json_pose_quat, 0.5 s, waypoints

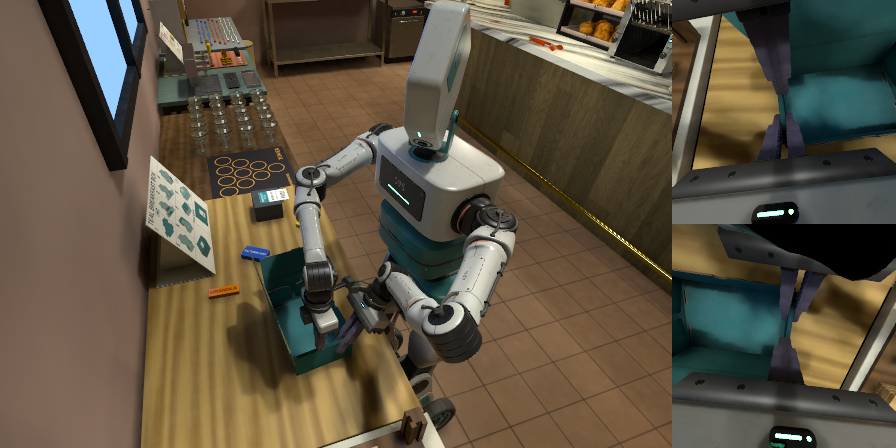R 446 139 94, 0 0 -100, 5 100 0, 0. L 393 146 60, 57 -2 -82, -4 -100 0, 9. Base. Camera 681 703 1008, -34 -69 -64, -90 44 0
{"right": {"position": [0.446, 0.139, 0.094], "rotation": [0.002, 0.023, 1.000, -0.001], "gripper": 0.000}, "left": {"position": [0.393, 0.146, 0.060], "rotation": [0.004, 0.955, -0.020, 0.296], "gripper": 0.009}, "base": [0.000, 0.000, 0.000]}

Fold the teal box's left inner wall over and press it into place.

{"right": {"position": [0.446, 0.139, 0.072], "rotation": [0.000, 0.024, 1.000, -0.002]}, "left": {"position": [0.394, 0.148, 0.052], "rotation": [0.004, 0.956, -0.020, 0.293], "gripper": 0.008}}
